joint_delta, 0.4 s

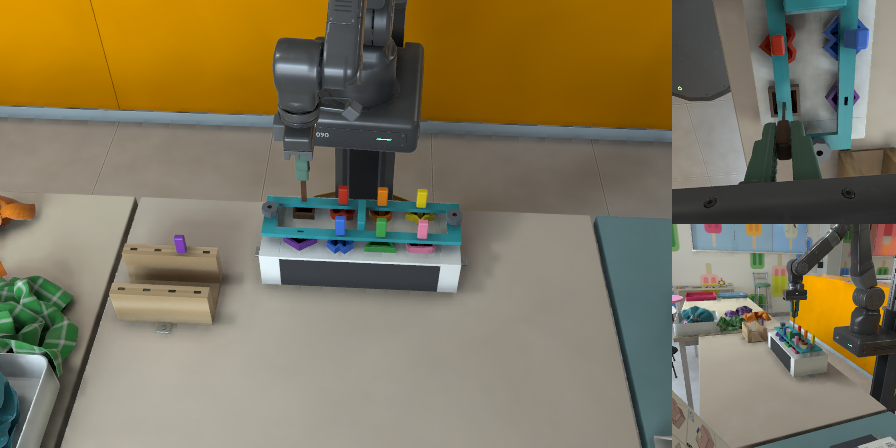R joints 1 24 107 0 49 86, 426 -70 184, 0 0 -100, 100 5 0, 11. Torso joints 488. Base. Camera 1396 104 1125, -67 -8 -74, -11 99 0

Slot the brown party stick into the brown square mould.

R500555522500422499497 B500500500
